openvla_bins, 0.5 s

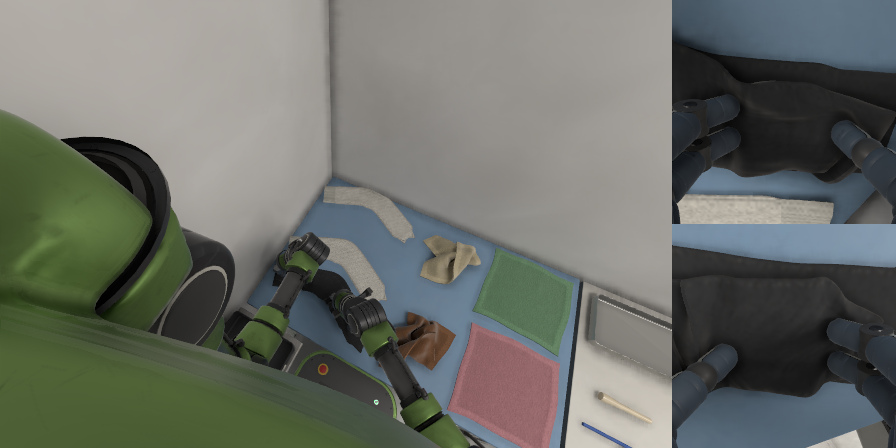R 29 286 918, 0 50 87, 61 69 -40, 58, tips 0 -39 145, 12 36 146, -12 36 146. L -134 174 983, 0 50 86, -99 -12 7, 59, tips 0 40 145, 12 -36 146, -12 -36 146. Base. Head 29 60. Camera 1757, 0 -50 -86

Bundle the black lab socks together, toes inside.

131 131 126 128 128 128 48 128 154 123 128 105 125 128 105 125 123 128 128 128 128 128 46 128 101 123 128 151 125 128 151 125 128 128 128 128 128
